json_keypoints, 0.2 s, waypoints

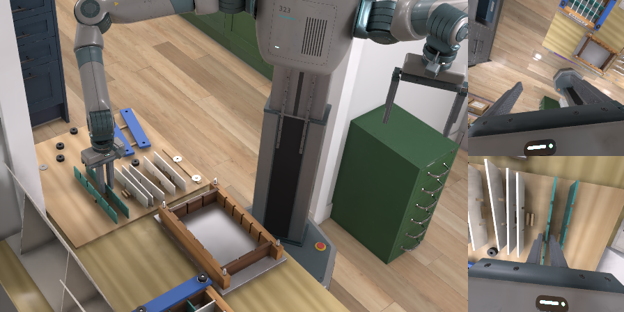R 504 -493 904, 0 0 -100, 82 -57 0, 18. L 576 358 1454, 0 0 -100, 0 -100 0, 128. Base. Camera 1837 225 2320, -74 -17 -65, -28 96 7
{"right": {"points": [504.7, -493.2, 1023.7, 488.5, -482.4, 903.7, 519.9, -504.4, 903.6]}, "left": {"points": [576.3, 357.8, 1574.1, 576.1, 283.7, 1454.1, 576.0, 431.7, 1454.0]}, "base": [0.0, 0.0, 0.000]}

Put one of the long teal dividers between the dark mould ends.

{"right": {"points": [504.5, -493.4, 1023.7, 496.1, -487.8, 903.7, 512.8, -499.5, 903.7]}, "left": {"points": [576.2, 358.2, 1574.0, 576.1, 284.0, 1454.0, 576.1, 432.0, 1453.9]}, "base": [-0.2, -0.6, 0.000]}
